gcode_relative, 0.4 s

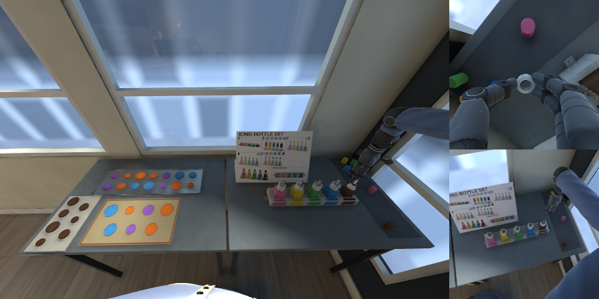R 837 -578 858, 0 -1 -100, -85 53 0, 24, tips 0 -23 175, 15 23 177, -15 23 177. Base. Camera 139 11 1527, 73 17 -66, 23 -97 -1

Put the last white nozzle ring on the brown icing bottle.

G91 G1 X-31.6 Y19.7 Z43.1 A0.3 B0.2 C40.0 S9.0
